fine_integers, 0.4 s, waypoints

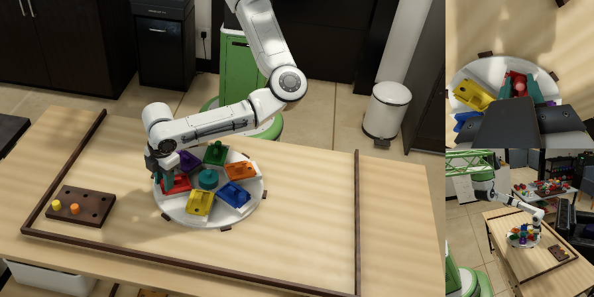R 710 -97 65, 0 0 -100, -51 -86 0, 29. Base. Camera 1524 223 986, -73 -14 -67, -21 98 3
70982,-9663,6503,-30300,8227,9,2945,0,0,0

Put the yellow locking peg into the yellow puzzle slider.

71923,-11556,10296,-30300,8224,6,4045,6,-4,-1
